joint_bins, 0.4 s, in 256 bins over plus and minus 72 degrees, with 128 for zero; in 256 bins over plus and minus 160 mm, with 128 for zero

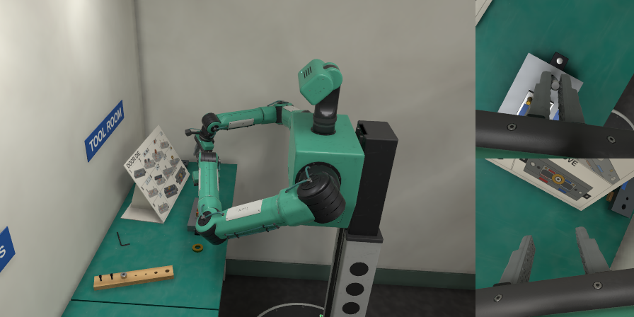R joints 36 74 -41 113 -122 81 0, 548 -484 153, 33 -16 -93, 50 -80 32, 48. L joints 56 -14 -76 75 -133 78 11, 491 -306 83, 13 -37 -92, -94 -34 0, 10. Torso joints 673. Base. Camera 247 1253 1071, 6 -88 -46, -100 -8 3

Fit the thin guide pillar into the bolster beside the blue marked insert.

128 128 128 128 128 128 128 112 127 128 128 127 128 127 127 0 128 128 128 128
